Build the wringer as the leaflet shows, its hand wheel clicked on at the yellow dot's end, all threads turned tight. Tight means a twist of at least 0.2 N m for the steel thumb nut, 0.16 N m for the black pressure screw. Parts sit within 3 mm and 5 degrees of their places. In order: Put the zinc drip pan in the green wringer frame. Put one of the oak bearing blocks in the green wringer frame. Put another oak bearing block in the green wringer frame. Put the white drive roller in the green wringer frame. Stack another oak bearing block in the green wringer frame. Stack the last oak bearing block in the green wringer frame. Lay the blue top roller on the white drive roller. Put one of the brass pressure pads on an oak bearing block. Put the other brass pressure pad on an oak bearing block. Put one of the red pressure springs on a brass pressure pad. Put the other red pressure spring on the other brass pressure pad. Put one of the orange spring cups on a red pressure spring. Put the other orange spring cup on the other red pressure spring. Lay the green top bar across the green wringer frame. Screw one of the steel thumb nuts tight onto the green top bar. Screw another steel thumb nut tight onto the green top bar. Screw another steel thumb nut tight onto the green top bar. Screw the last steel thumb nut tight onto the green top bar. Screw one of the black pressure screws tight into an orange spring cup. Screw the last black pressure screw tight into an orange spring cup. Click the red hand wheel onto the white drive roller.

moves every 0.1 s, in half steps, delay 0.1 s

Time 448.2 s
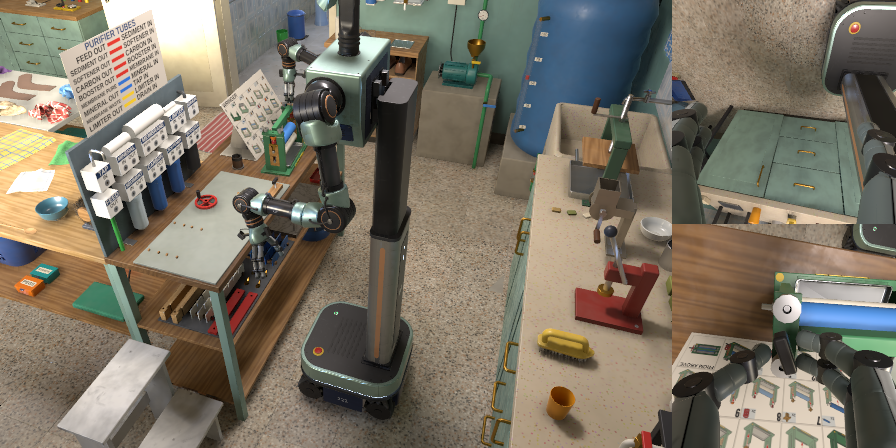C539 R447763812499600500487500401018t500482644i512517645m488517646e507713760 L443806580528592472538516591126t500575645i512426647m488426647e500744567

Rt500493504i500501503
Rt500499501i500501501m500497500
Rt500512495i500491496m500487496
Rt500520491i500486494m500482494
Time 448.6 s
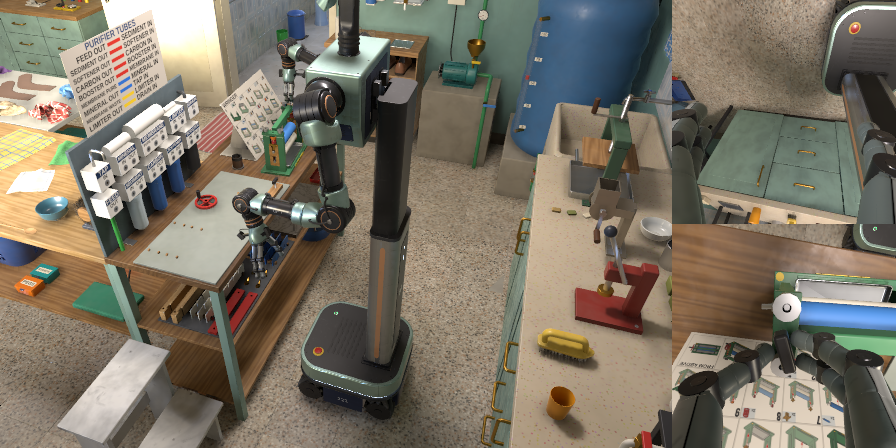C539 R446763812499600500487500401016t500482645i512514646m488517646e507713760 L443806580529592472538516591126t500575645i512426647m488426647e500744567

hold
Ri500487495m500484494
Rt500515493m500484494
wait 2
R503496499501544498500
